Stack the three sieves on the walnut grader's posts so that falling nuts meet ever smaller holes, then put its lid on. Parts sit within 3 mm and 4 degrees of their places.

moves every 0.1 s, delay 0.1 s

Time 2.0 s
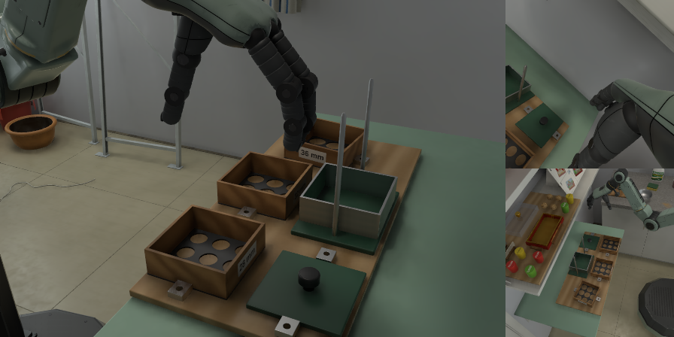C529 R496550371500600500596500473115t519487648i527625649m505626650r484626645e420550419

hold
R497504503500500499500i500499500r500497500
R494510509499500498500t500506502i500497501m500498500r500494500
R490514513499500497500t500501500i500499500r500499500
R488517516499501497500t500504501i500497501m500495500r500498500
R488519517499501497500t500505500i500495500m500495500r500495500
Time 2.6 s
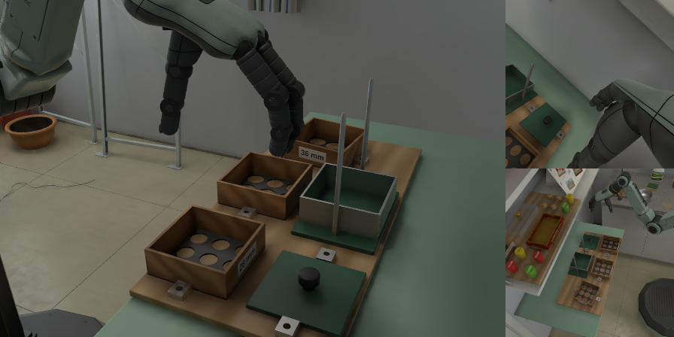C529 R493555375504600498596496472114t519490648i527623650m505624650r484623645e416555423

R488519517499500497500t500506500i500494500m500495500r500495500
R488519517500500497500t500505500i500493500m500495500r500495500
R488519516500500496500t500504500i500496500m500495500r500495500
R489519516499500496500t500506500i500496500m500493500r500495500
R489520516499500497500i500496500r500495500
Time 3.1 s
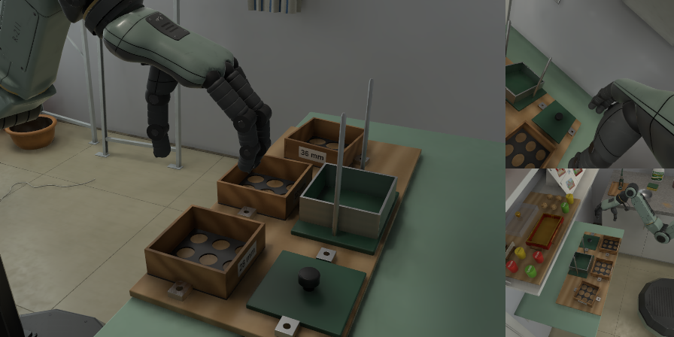C529 R486565384511599496595489472097t520498649i527613650m505615650r484614645e404566434

R489520516499500497500t500505500i500493500m500493500r500493500
R489520516499500497500t500505500i500496500m500495500r500495500
R489521515500500497500t500508500i500494500m500493500r500494500
R489521515500500496500t500505500m500495500r500495500
R489521515499501496500t500506500i500493500m500493500r500492500
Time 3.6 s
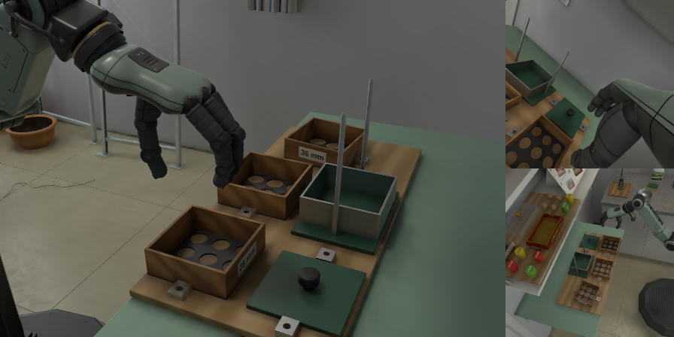C529 R481576393517598495594482472078t520508649i527605650m505605650r484605645e391574447

R489521515499501497500t500504500i500492500m500495500r500495500
R489521515499500497500t500507500i500490500m500493500r500494500
R489521514499500496500t500509500i500495500m500495500r500495500
R490522514499500496500t500510500i500495500m500493500r500492500
R490522514499500497500t500509500i500494500m500495500r500495500
